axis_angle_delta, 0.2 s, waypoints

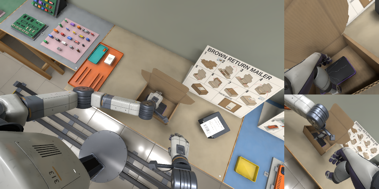R 432 -263 961, 0 0 -100, 87 49 0, 31, tips 15 24 124, 21 70 126, 4 70 126, -13 70 122, -28 73 110. L 564 -67 822, 0 0 -100, -98 -18 0, 85, tips 15 3 124, 21 -97 126, 4 -97 126, -12 -97 122, -27 -94 107. Base. Camera 346 -133 1645, 23 20 -95, 69 -72 2

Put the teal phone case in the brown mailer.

right rotation: 0.42 -0.54 0.72 0.4; gripper: 3.1; thumb: 0.0 0.0 0.0; index: 0.0 0.0 0.0; middle: 0.0 0.0 0.0; ring: 0.0 0.0 0.0; little: 0.0 0.0 0.0
left position: 0.0 0.0 1.7; rotation: -0.46 -0.67 -0.58 0.2; gripper: 8.5; thumb: 0.0 0.0 0.0; index: 0.0 0.0 0.0; middle: 0.0 0.0 0.0; ring: 0.0 0.1 0.0; little: -0.1 -0.3 -0.2
base: 0.0 -0.1 0.0
